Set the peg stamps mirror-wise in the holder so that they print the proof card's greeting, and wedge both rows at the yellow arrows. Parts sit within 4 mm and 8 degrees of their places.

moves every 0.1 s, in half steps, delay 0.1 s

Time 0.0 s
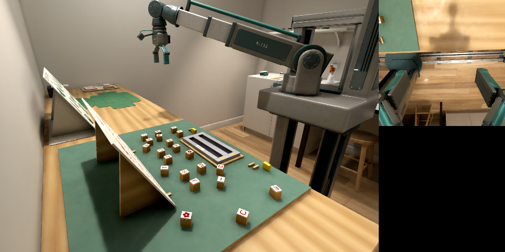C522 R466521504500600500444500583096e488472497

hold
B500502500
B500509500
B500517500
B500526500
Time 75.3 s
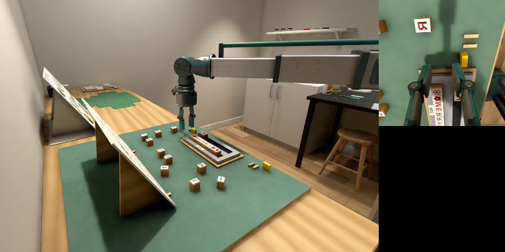C522 R492576442500600500583500555032e515518432

R434512544
R464510525
hold
hold
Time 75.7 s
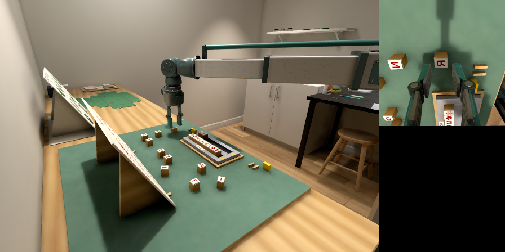C522 R484577447500600500583500555032e507520437

hold
hold
R498512499
R498524499
R498530499
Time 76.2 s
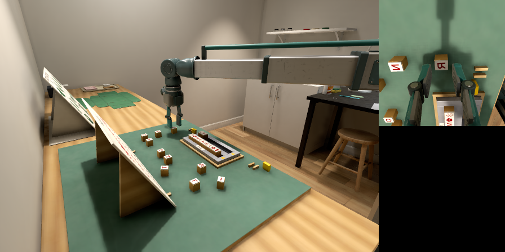C522 R483579448500600500583500555032e506521438

R500526500500500500480
hold
hold
R500502500
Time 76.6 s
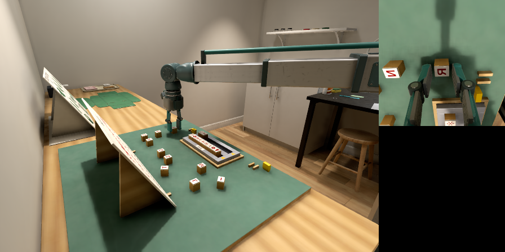C522 R483582448500600500583500555024e506524438

hold
hold
R502498499
R516480488
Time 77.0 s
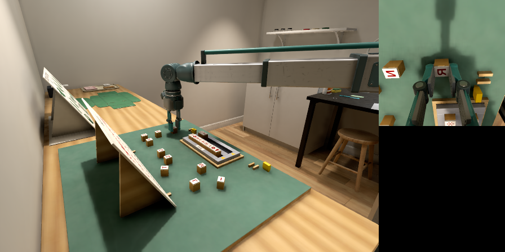C522 R483582448500600500583500555021e506524438

R534456474
R568434448
R597428425
R620446408
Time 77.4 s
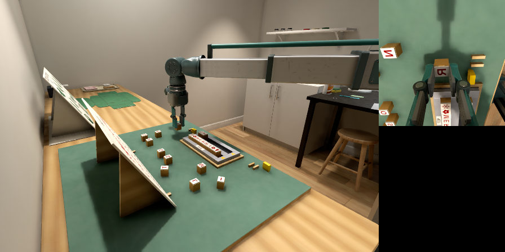C522 R490575442500600500583500555021e511519434

R631468401
R623490407
R605500421
R573516445
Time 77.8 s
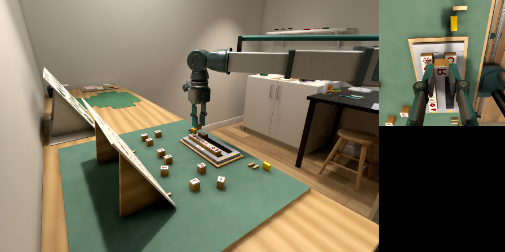C522 R511570427500600500583500555021e532513419

R541530470
R518538486
R505536495
R502524499
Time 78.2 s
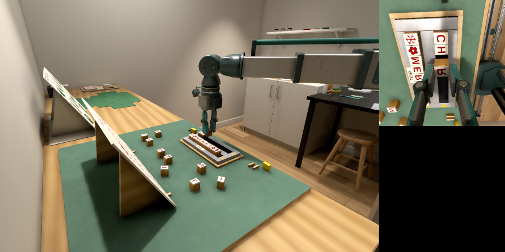C522 R518575421500600500583500555021e541518413

R500512500
hold
R500502500
hold
hold
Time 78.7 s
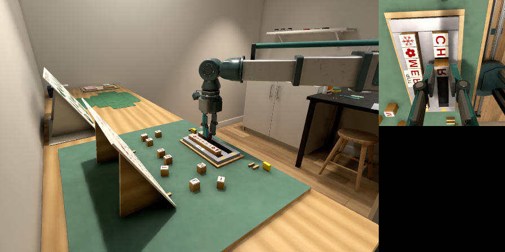C522 R518576421500600500583500555021e541519413

R500502500
R497504503
R496506505
R496510505
R496512505
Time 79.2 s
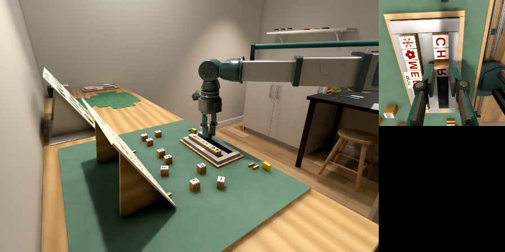C522 R518577422500600500583500555021e541520413

R497514503
R497514503
R499512504
R499508504500500500511
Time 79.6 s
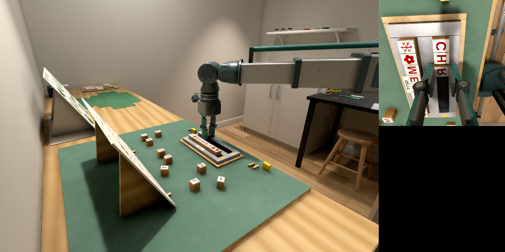C522 R517579422500600500583500555021e541521414

R499504502
hold
hold
hold
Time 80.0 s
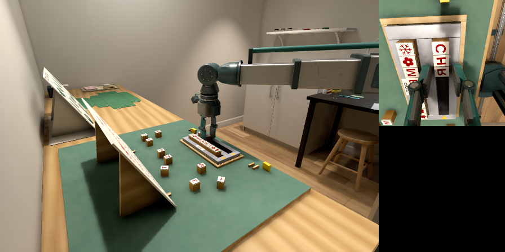C522 R517580423500600500583500555032e540522414

hold
R500480500
R501460498
R501450482500496500500
R503454459500488500500
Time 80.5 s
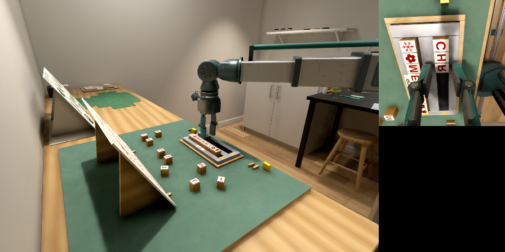C522 R517575422500600500583500556032e541518413

R504468418500474500500
R503482381500462500500
R504494354500454500500
R506500340500450500500
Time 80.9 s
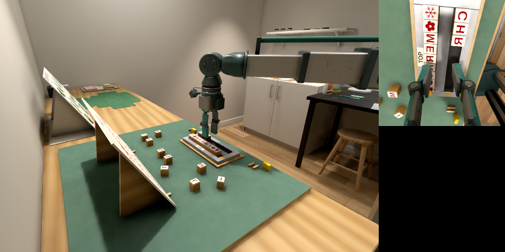C522 R518571408500600500574500567032e541515404

R506500334500448500500
R506502332500446500500
R505514336500448500500
R507526346498450499500
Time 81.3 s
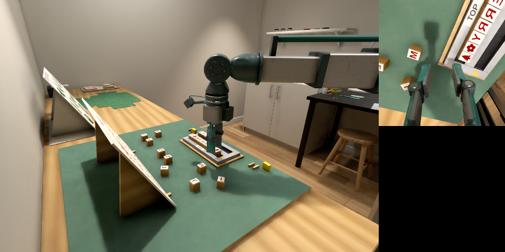C522 R519571381500600501550500586032e543515380

R505532375498460499500
R504532410498472499500
R502522449498484499500
hold
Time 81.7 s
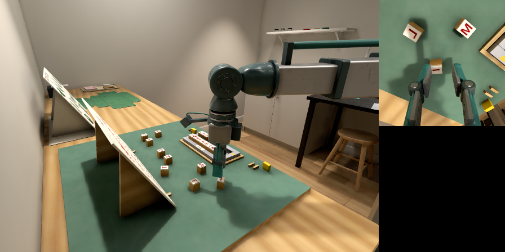C522 R519577360500600500530500596032e544519360

hold
hold
hold
R500512500
R502524501
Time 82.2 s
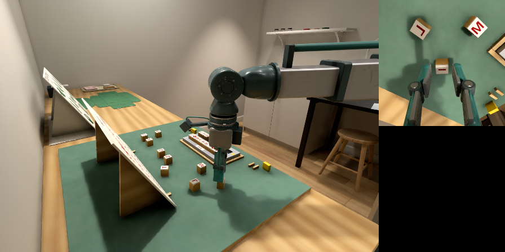C522 R519577359500600500528500596032e544520359

R502530501
R500526500500500500480
R500516500
hold
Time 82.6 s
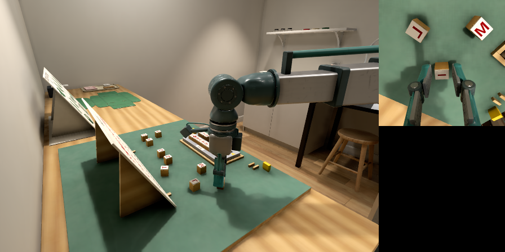C522 R520582359500600500529500596031e544523360

hold
hold
hold
R499498502500498500500
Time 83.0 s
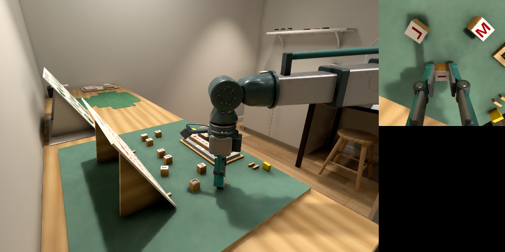C522 R520582359500600500529500596021e544524360

R499480510500488500500
R499458525500472500500
R501442548500442500500
R502440569500416500500
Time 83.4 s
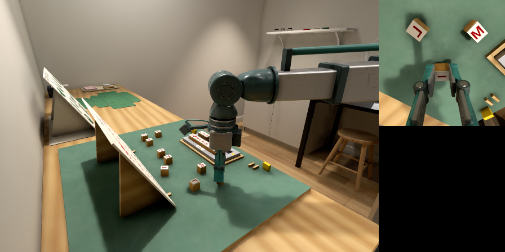C522 R520577363500600500514500599021e544519362

R504458586500396500500
R501476594500386500500
R502492600502380501500
R502498600502378501500
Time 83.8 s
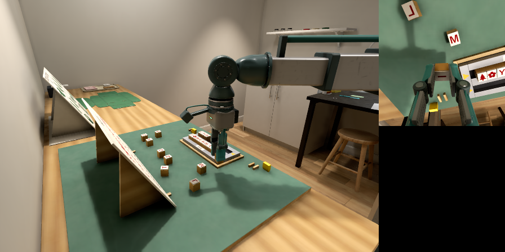C522 R520571376500600499462501592021e545515372

R502500600500378500500
R502500600500378500500
R502500600500378500500
R502500600502378501500
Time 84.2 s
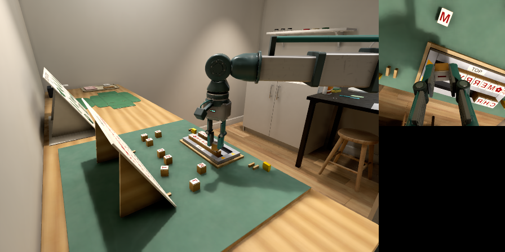C522 R520571394500600499408500539021e544515389

R502500600502378501500
R502502598500380500500
R503510588500390500500
R502520575500406500500
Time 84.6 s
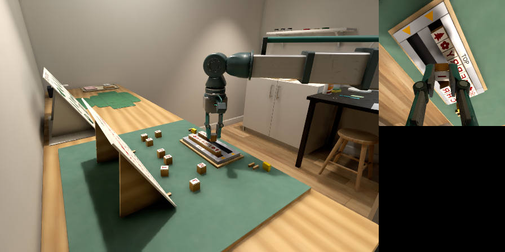C522 R520572411500600500404500472021e544515403

R500526552500434500500
R500528529500462500500
R501520513
hold
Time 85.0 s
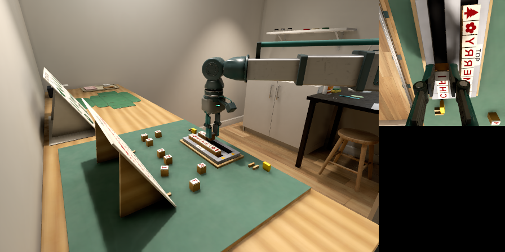C522 R520576417500600499416500446021e544518409

R501504502502498501500
hold
R500500500
hold
